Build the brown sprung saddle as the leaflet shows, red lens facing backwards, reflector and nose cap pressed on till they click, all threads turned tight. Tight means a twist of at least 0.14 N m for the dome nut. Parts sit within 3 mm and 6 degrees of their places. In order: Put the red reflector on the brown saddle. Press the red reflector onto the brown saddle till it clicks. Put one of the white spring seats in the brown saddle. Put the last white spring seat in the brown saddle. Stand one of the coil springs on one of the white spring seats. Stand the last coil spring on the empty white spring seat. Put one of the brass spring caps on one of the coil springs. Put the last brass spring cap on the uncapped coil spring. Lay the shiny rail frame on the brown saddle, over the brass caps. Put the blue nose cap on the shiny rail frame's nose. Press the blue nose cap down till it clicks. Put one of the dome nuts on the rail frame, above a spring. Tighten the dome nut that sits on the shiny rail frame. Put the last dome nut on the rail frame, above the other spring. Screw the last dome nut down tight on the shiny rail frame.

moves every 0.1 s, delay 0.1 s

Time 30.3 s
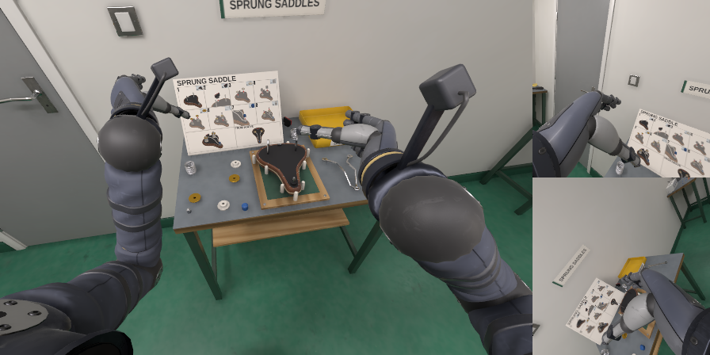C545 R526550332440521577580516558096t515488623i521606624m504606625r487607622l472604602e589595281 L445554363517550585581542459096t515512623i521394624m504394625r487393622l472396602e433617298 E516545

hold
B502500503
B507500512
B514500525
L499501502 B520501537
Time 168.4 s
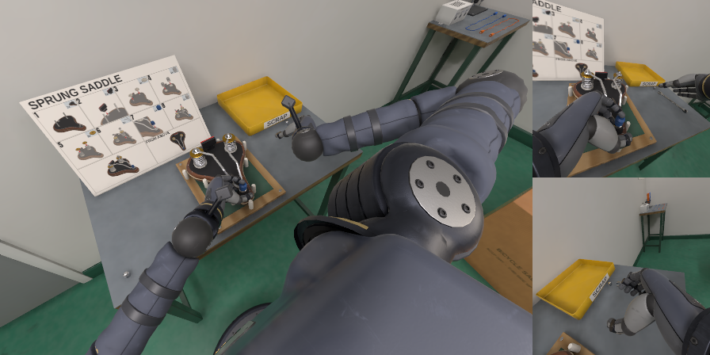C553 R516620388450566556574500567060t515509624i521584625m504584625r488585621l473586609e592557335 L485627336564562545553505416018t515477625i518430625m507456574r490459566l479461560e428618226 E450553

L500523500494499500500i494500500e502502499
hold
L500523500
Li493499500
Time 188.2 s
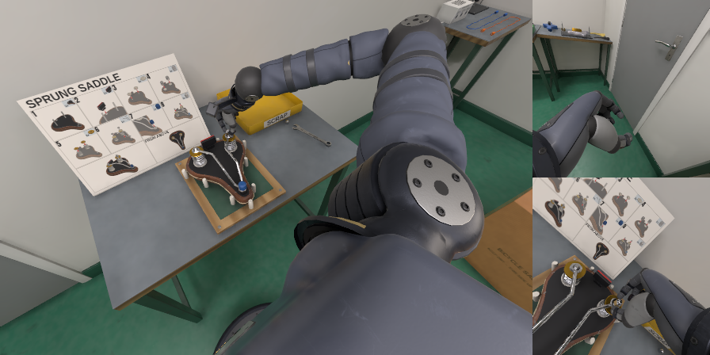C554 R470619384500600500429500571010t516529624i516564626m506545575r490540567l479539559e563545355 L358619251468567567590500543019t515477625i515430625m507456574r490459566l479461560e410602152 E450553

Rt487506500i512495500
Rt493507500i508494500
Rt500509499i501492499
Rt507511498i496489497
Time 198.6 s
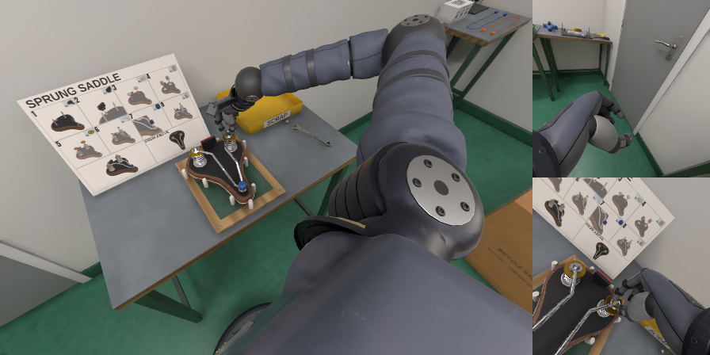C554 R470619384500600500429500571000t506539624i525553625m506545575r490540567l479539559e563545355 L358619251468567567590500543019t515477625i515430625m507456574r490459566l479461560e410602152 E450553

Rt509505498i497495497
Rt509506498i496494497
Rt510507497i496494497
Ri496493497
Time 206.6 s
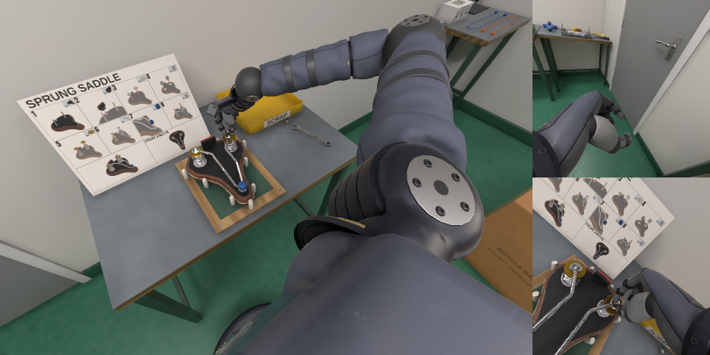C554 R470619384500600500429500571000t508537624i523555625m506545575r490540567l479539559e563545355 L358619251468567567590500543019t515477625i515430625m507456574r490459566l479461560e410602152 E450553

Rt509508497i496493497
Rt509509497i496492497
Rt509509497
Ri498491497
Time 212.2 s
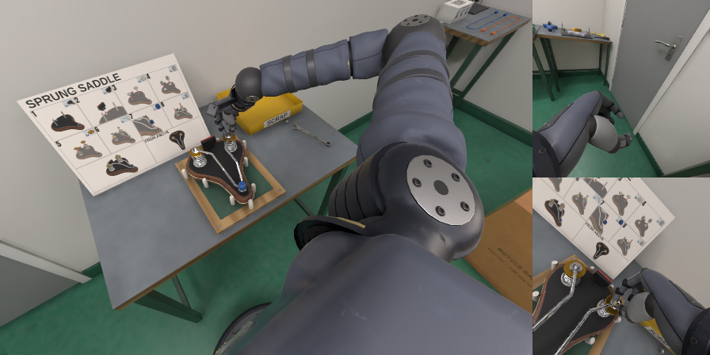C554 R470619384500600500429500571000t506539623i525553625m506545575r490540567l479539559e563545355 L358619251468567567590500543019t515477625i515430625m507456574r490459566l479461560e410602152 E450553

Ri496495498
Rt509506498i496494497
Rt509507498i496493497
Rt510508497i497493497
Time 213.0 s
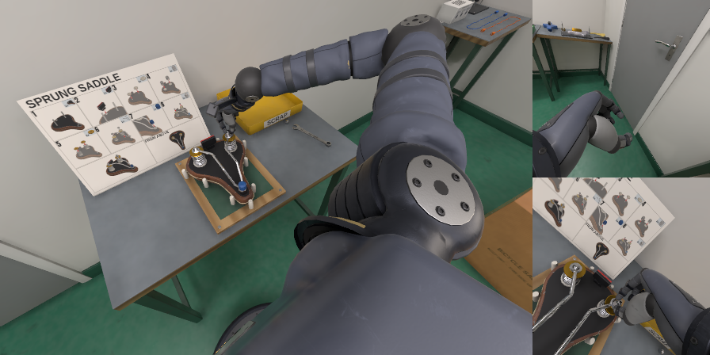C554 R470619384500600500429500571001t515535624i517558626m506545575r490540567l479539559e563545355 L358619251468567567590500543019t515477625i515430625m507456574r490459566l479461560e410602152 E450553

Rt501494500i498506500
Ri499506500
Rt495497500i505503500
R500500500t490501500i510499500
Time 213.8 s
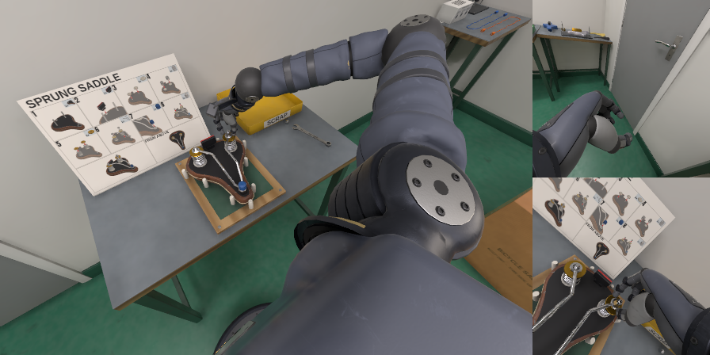C554 R470620384500600500429500571002t503534624i528559626m506545575r490540567l479539559e563545355 L358619251468567567590500543019t515477625i515430625m507456574r490459566l479461560e410602152 E450553

Rt509511498i494488496
Rt509506499i496493498
Rt509505499i497495498
Ri497495498
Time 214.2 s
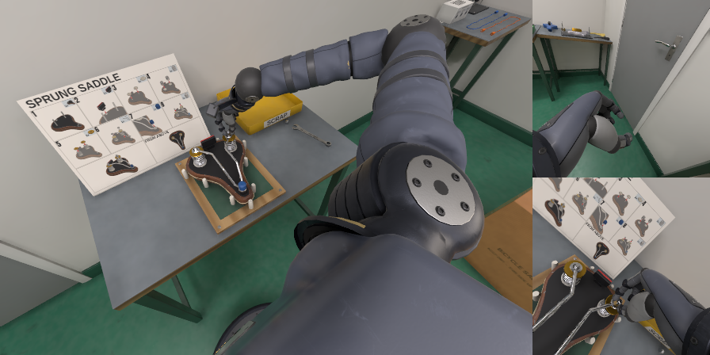C554 R470620384500600500429500571000t506539624i525553625m506545575r490540567l479539559e563545355 L358619251468567567590500543019t515477625i515430625m507456574r490459566l479461560e410602152 E450553

Rt509506498i496494497
Rt509507497i496494497
Rt510508497i496493497
Ri496492497
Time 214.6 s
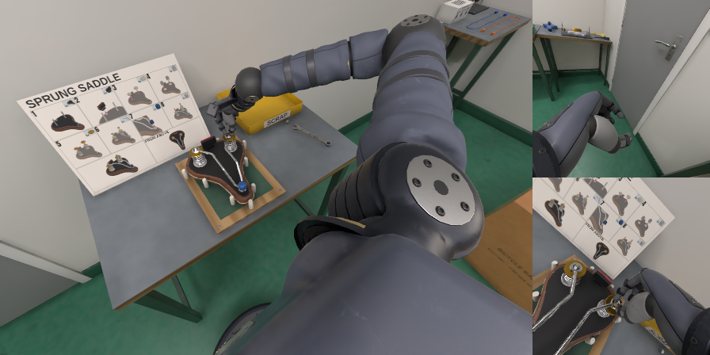C554 R470620384500600500429500571000t510536624i521556626m506545575r490540567l479539559e563545355 L358619251468567567590500543019t515477625i515430625m507456574r490459566l479461560e410602152 E450553

Rt509510497
hold
Rt503498500i499502500
Rt502495500i499505500
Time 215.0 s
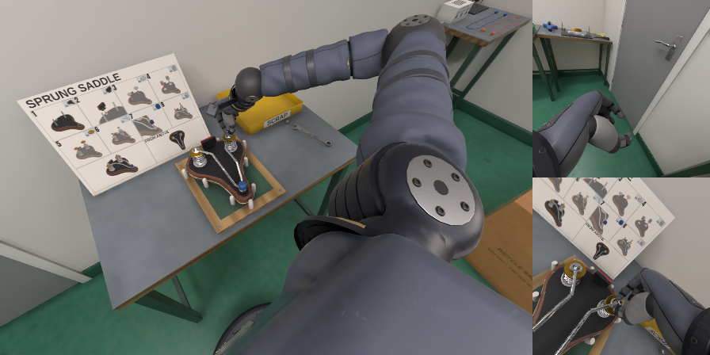C554 R470620384500600500429500571002t516535624i516558626m506545575r490540567l479539559e563545355 L358619251468567567590500543019t515477625i515430625m507456574r490459566l479461560e410602152 E450553

Rt501494500i499506500
Rt497496500i502504500
Rt491499500i507501500
Rt487504500i511496500
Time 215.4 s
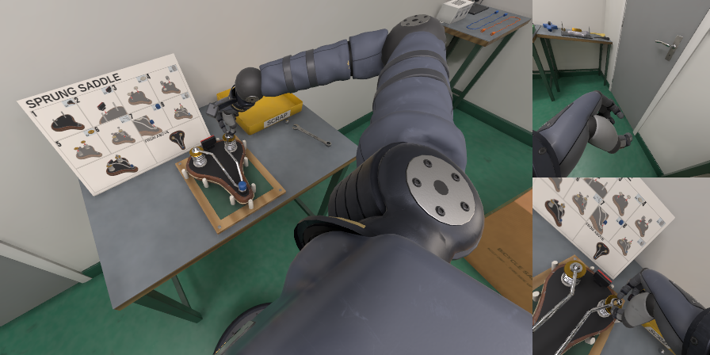C554 R470620384500600500429500571010t515529624i517564626m506545575r490540567l479539559e563545355 L358619251468567567590500543019t515477625i515430625m507456574r490459566l479461560e410602152 E450553

Rt488506500i511494500
Rt495507499i505493499
Rt503509499i498491498
Rt508511498i494489497
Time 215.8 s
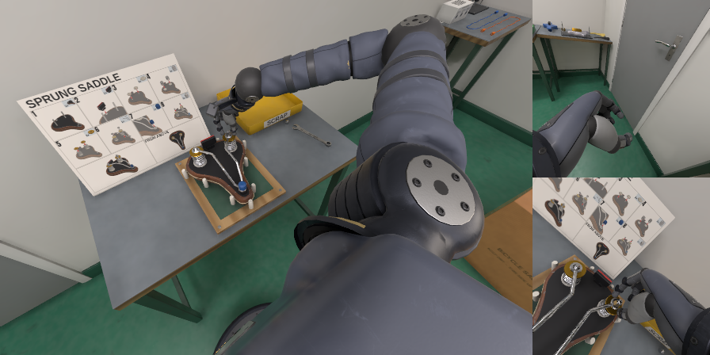C554 R470620384500600500429500571001t503535624i528557625m506545575r490540567l479539559e563545355 L358619251468567567590500543019t515477625i515430625m507456574r490459566l479461560e410602152 E450553

Rt510507499
hold
Ri497495498
Rt509506498
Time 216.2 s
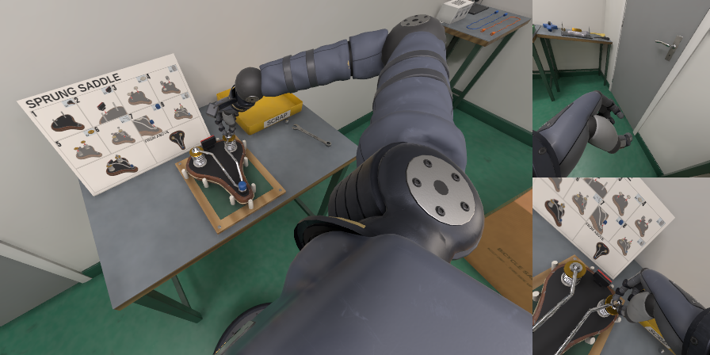C554 R470619384500600500429500571000t507538624i524554625m506545575r490540567l479539559e563545355 L358619251468567567590500543019t515477625i515430625m507456574r490459566l479461560e410602152 E450553

Rt509507498i496494497
Rt510508497i496493497
Ri496493497
Rt509509497i497492497
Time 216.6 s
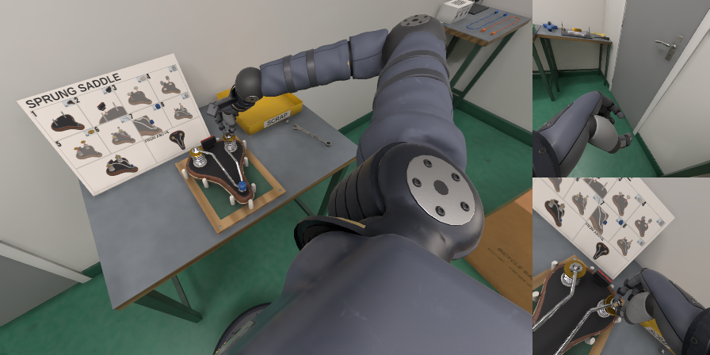C554 R470619384500600500429500571000t511536624i520557626m506545575r490540567l479539559e563545355 L358619251468567567590500543019t515477625i515430625m507456574r490459566l479461560e410602152 E450553

hold
Rt504499500i497502500
Rt503496500i498504500
Rt502494500i498506500
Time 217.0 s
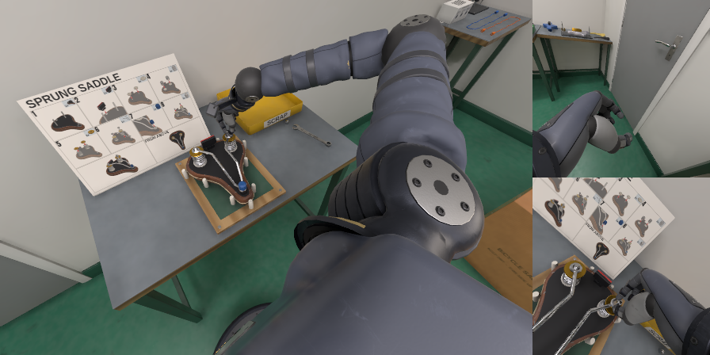C554 R470619384500600500429500571003t516534624i516559626m506545575r490540567l479539559e563545355 L358619251468567567590500543019t515477625i515430625m507456574r490459566l479461560e410602152 E450553

Rt499495500i501504500
Rt494498500i506502500
R500500500t489502500i511498500
Rt487506500i511495500
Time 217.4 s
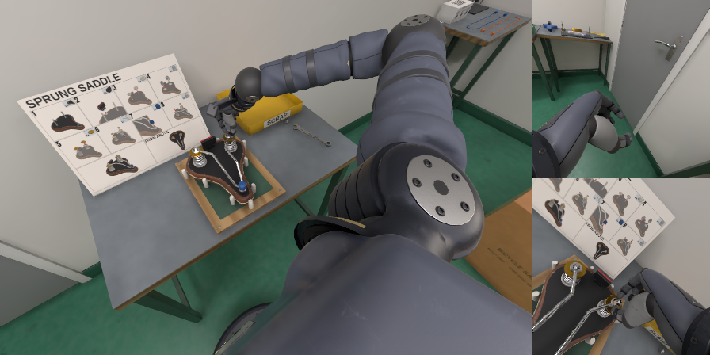C554 R470620384500600500429500571010t513529624i519563626m506545575r490540567l479539559e563545355 L358619251468567567590500543019t515477625i515430625m507456574r490459566l479461560e410602152 E450553

Rt492507500i507494500
Rt500509499i501492499
Rt507510498i496489497
Rt509511498i494488497
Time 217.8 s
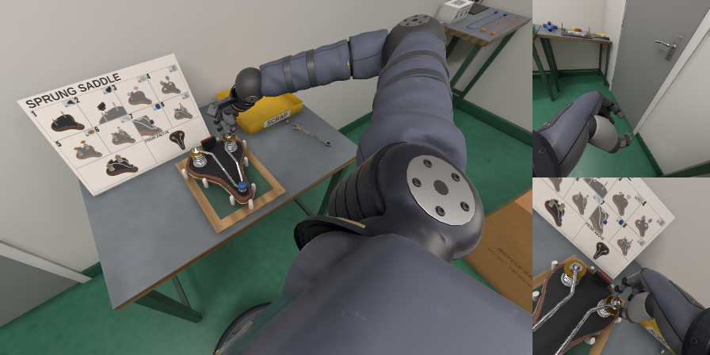C554 R470620384500600500429500571000t505537624i527555625m506545575r490540567l479539559e563545355 L358619251468567567590500543019t515477625i515430625m507456574r490459566l479461560e410602152 E450553

Rt509506499i496494498
hold
Rt509505498i497495497
Rt509506498i496494497
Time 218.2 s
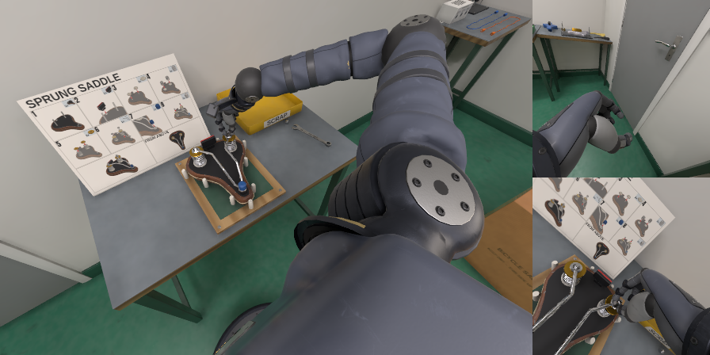C554 R470620384500600500429500571000t507538624i524554625m506545575r490540567l479539559e563545355 L358619251468567567590500543019t515477625i515430625m507456574r490459566l479461560e410602152 E450553

Rt509507497i495494497
Rt509508497
Rt509509497i496492497
hold
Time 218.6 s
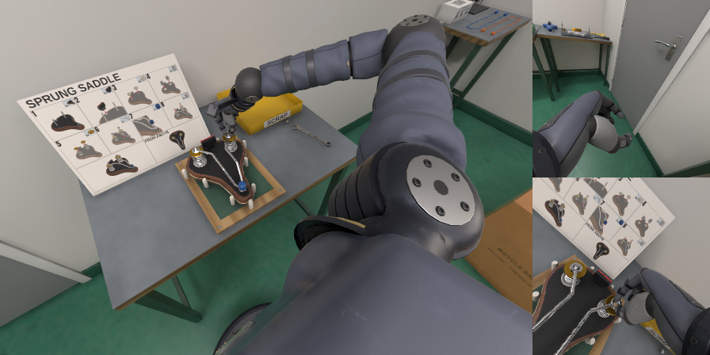C554 R470620384500600500429500571001t511535624i519557626m506545575r490540567l479539559e563545355 L358619251468567567590500543019t515477625i515430625m507456574r490459566l479461560e410602152 E450553

Rt508510497
Rt503498500i499503500
Rt502495500i499506500
Rt500494500
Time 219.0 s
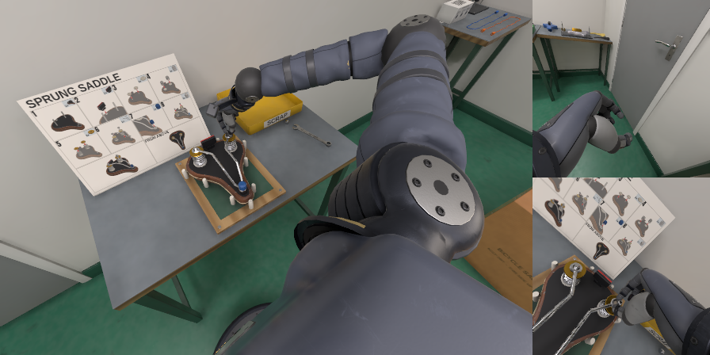C554 R470620384500600500429500571003t517534624i516560626m506545575r490540567l479539559e563545355 L358619251468567567590500543019t515477625i515430625m507456574r490459566l479461560e410602152 E450553

Rt496496500i503503500
Rt490500500i508500500
Rt487504500i512496500
R500500500t489506500i510495500
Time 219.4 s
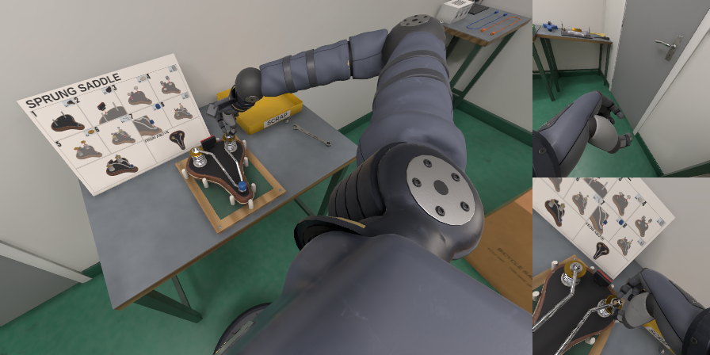C554 R470620384500600500429500571009t510530624i521563626m506545575r490540567l479539559e563545355 L358619251468567567590500543019t515477625i515430625m507456574r490459566l479461560e410602152 E450553

Rt497508499i504493499
Rt504510499i497491498
Rt509511498i494488497
Rt509506499i495492498
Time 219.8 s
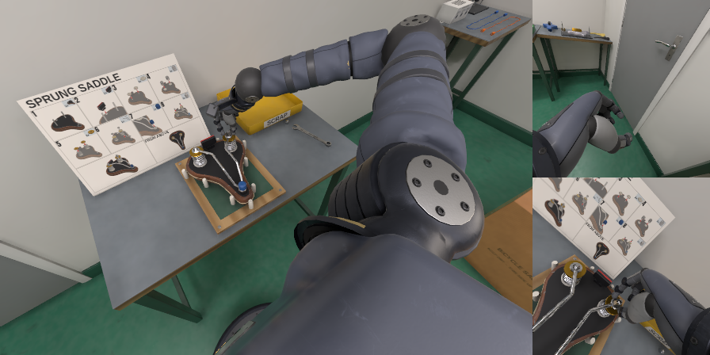C554 R470620384500600500429500571000t505538624i526554625m506545575r490540567l479539559e563545355 L358619251468567567590500543019t515477625i515430625m507456574r490459566l479461560e410602152 E450553

Rt509505499
Ri497495498
Rt509506498i497494497
Rt509507498i496494497
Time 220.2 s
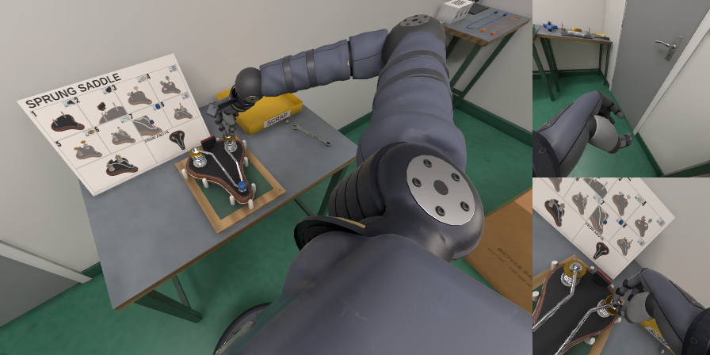C554 R470620384500600500429500571000t508537624i523554625m506545575r490540567l479539559e563545355 L358619251468567567590500543019t515477625i515430625m507456574r490459566l479461560e410602152 E450553

Rt510508497i496493497
Ri496492497
Rt509510497
hold
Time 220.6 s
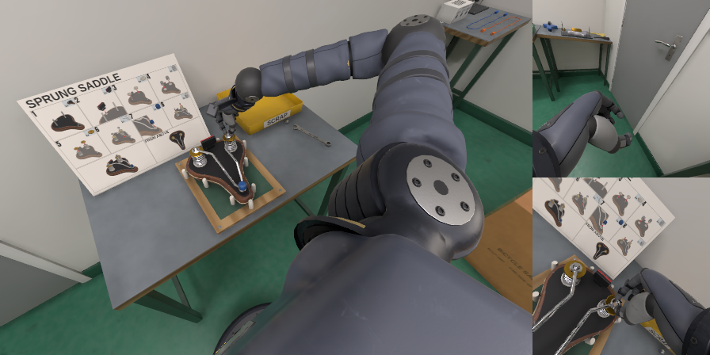C554 R470620384500600500429500571001t512535624i518557626m506545575r490540567l479539559e563545355 L358619251468567567590500543019t515477625i515430625m507456574r490459566l479461560e410602152 E450553

Rt504499500i498502500
Rt502496500i498505500
Rt502494500i498506500
Rt498495500i501504500
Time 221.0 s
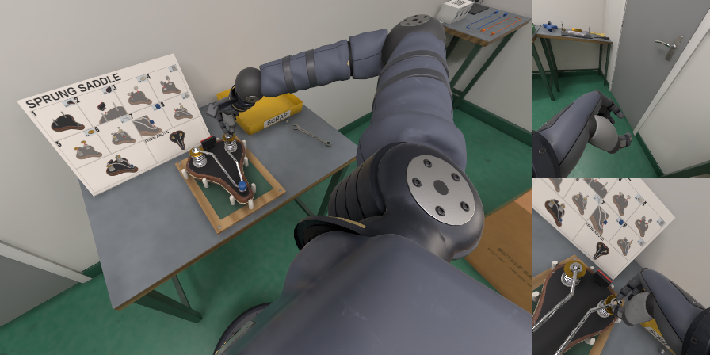C554 R470620384500600500429500571005t516532624i516561626m506545575r490540567l479539559e563545355 L358619251468567567590500543019t515477625i515430625m507456574r490459566l479461560e410602152 E450553

Rt493498500i507501500
Rt488503500i511497500
Rt488506500i511495500
Rt493507499i506494499
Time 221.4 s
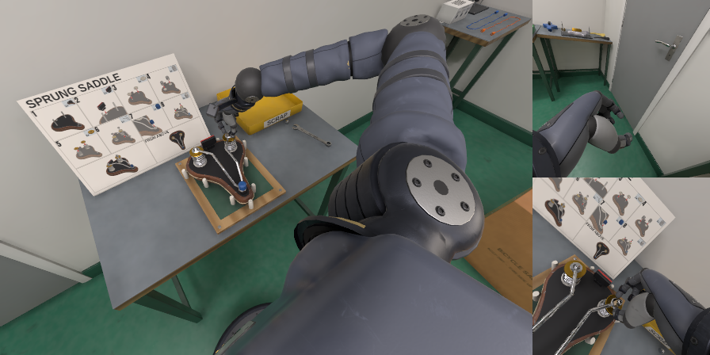C554 R470620384500600500429500571008t507530625i524562626m506545575r490540567l479539559e563545355 L358619251468567567590500543019t515477625i515430625m507456574r490459566l479461560e410602152 E450553

Rt501509499i500492499
Rt507511498i495489497
Rt509511498i494489497
Rt509506499i496494498
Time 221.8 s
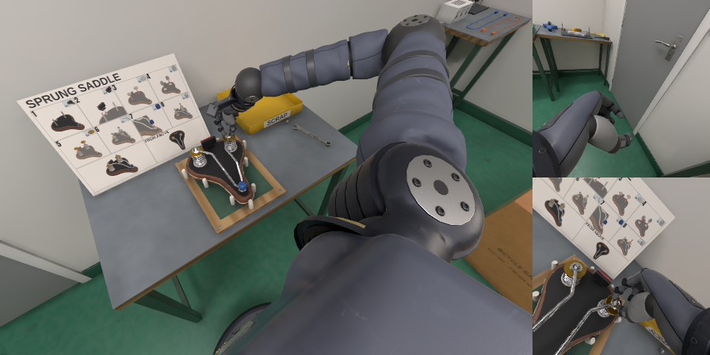C554 R470620384500600500429500571000t506539624i525553625m506545575r490540567l479539559e563545355 L358619251468567567590500543019t515477625i515430625m507456574r490459566l479461560e410602152 E450553

Ri497495498
Rt509505499i497495498
Rt509506498i496494497
Rt510507497
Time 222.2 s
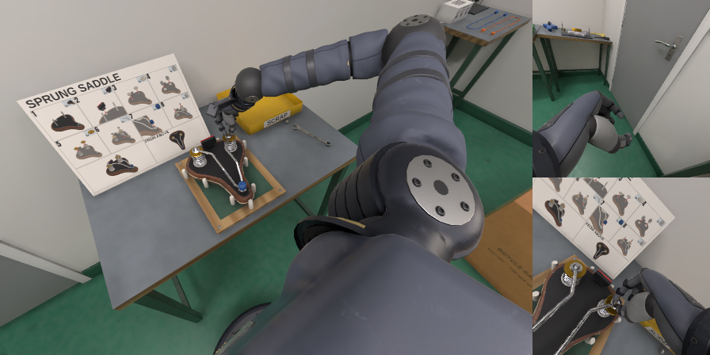C554 R470620384500600500429500571000t508537624i523555626m506545575r490540567l479539559e563545355 L358619251468567567590500543019t515477625i515430625m507456574r490459566l479461560e410602152 E450553

Ri496493497
Rt509509497
Ri498491497
hold
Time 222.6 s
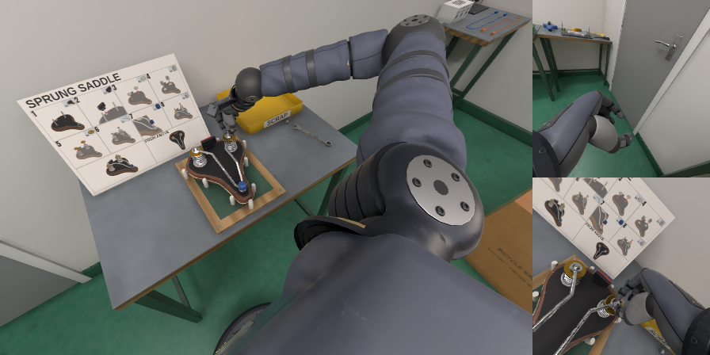C554 R470620384500600500429500571001t513535624i518558626m506545575r490540567l479539559e563545355 L358619251468567567590500543019t515477625i515430625m507456574r490459566l479461560e410602152 E450553

Rt503497500i498503500
Rt502494500i499506500
Rt500494500
Rt495497500i504503500
